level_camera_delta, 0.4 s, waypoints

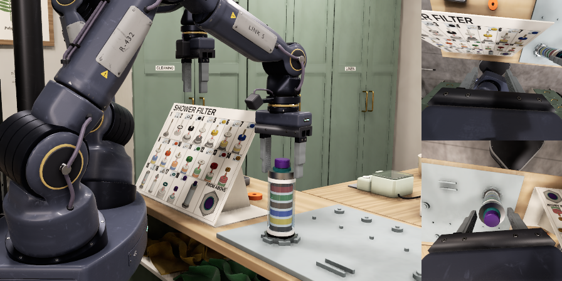R 148 202 955, 0 100 0, -72 0 70, 70. L -40 42 1191, 0 100 0, 57 0 -82, 62. Base. Camera 365, 0 15 99, 100 0 0

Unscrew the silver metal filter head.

R500501500500500500479 L500500500 B500500500
